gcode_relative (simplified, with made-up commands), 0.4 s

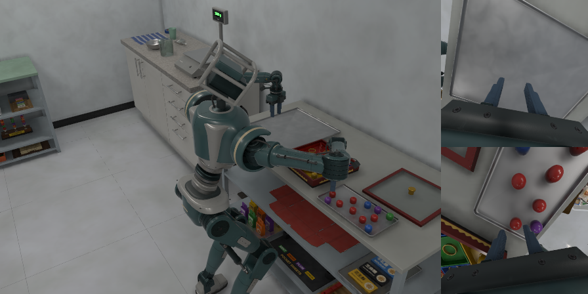R 393 -312 59, 1 -1 -100, -69 -72 0, 36. L 519 280 132, 1 0 -100, 98 20 1, 43. Base. Camera -672 -1299 1118, 40 76 -52, 87 -49 -5

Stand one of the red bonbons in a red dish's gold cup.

T1 G91 G1 X-0.4 Y-3.2 Z-3.7
